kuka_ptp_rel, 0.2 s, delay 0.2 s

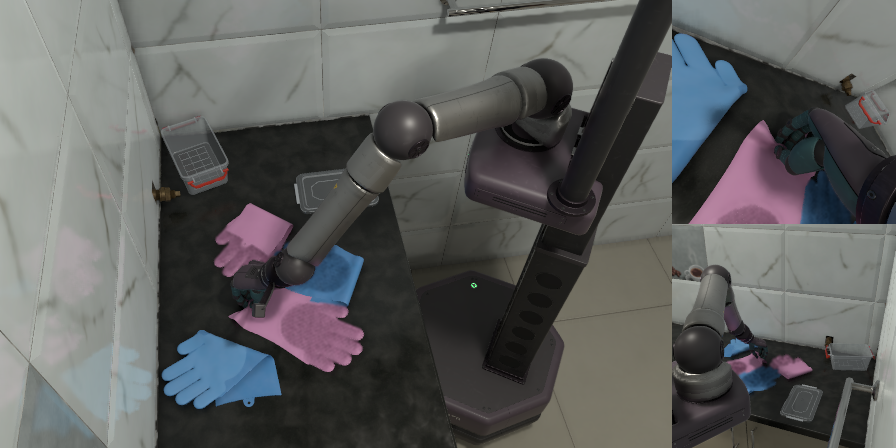R joints -57 78 -5 65 -60 30 109, 500 465 875, 0 0 -100, 100 -3 0, 0, tips 19 44 121, 25 58 125, 5 56 124, -12 54 122, -28 56 109. Torso joints 869. Camera 26 1039 2129, 25 -54 -80, -91 -41 -1

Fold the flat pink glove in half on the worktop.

PTP_REL {A1 0.05, A2 0.01, A3 0.03, A4 -0.06, A5 0.03, A6 0.02, A7 -0.08}
SET_thumb({thumb_x 0.5, thumb_y 2.0, thumb_z -0.5})
SET_index({index_x -0.8, index_y -1.4, index_z -0.5})
SET_middle({middle_x 0.4, middle_y -1.2, middle_z -0.3})
